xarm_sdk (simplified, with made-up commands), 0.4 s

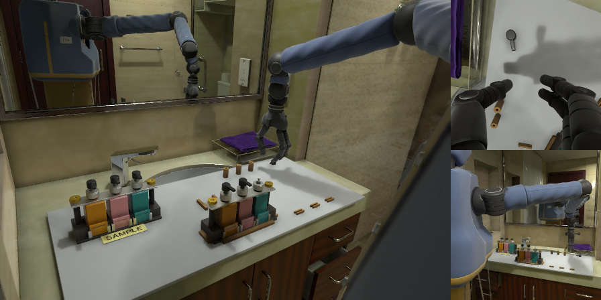R 723 -729 906, -1 2 -100, -100 2 1, 52, tips 0 -38 177, 15 37 178, -15 37 178. Base. Camera 133 241 1348, 61 -70 -37, -74 -67 6
arm.set_servo_cartesian([723.3, -728.7, 905.6, 179.2, 1.1, -91.1])
arm.set_gripper_position(289)
arm.move_thumb(0.0, -37.6, 176.7)
arm.move_index(15.2, 36.7, 178.0)
arm.move_middle(-15.2, 36.7, 177.9)
base.move(0.0, 0.0, 0.0)

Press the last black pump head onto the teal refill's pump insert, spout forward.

arm.set_servo_cartesian([758.7, -813.9, 879.5, 179.7, 0.2, -70.5])
arm.set_gripper_position(291)
arm.move_index(15.2, 36.8, 177.9)
arm.move_middle(-15.2, 37.1, 177.9)
base.move(0.1, 0.1, 0.0)
